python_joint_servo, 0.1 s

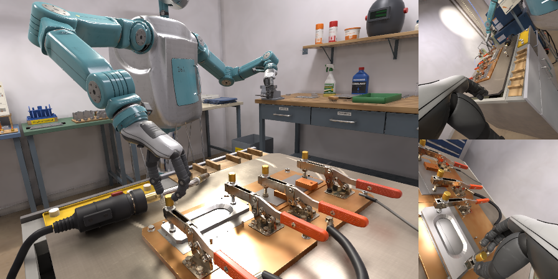R joints -10 89 -17 80 -78 22 172, 405 -619 910, 0 1 -100, 99 -15 0, 30, tips 15 24 124, 24 69 126, 6 69 125. L joints 25 53 -11 102 97 -82 -55, 424 284 1004, 4 -17 -98, -24 96 -18, 96, tips 15 12 123, 21 -106 124, 4 -106 125. Torso joints 369. Base. Camera 671 -1003 1119, -40 88 -24, 92 40 -6
right.servo_j([-0.178, 1.557, -0.303, 1.390, -1.364, 0.377, 2.995])
right.gripper.move(0.030)
right.move_thumb(0.015, 0.024, 0.124)
right.move_index(0.024, 0.069, 0.126)
right.move_middle(0.006, 0.069, 0.125)
left.servo_j([0.441, 0.919, -0.190, 1.781, 1.689, -1.430, -0.964])
left.gripper.move(0.096)
left.move_thumb(0.015, 0.012, 0.123)
left.move_index(0.021, -0.106, 0.124)
left.move_middle(0.004, -0.106, 0.125)
torso.move(0.369)
base.move(0.000, 0.000, 0.000)

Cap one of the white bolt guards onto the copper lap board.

right.servo_j([-0.231, 1.823, -0.529, 1.560, -1.030, 0.115, 2.951])
right.gripper.move(0.029)
right.move_middle(0.007, 0.069, 0.125)
left.servo_j([0.441, 0.919, -0.190, 1.782, 1.688, -1.430, -0.963])
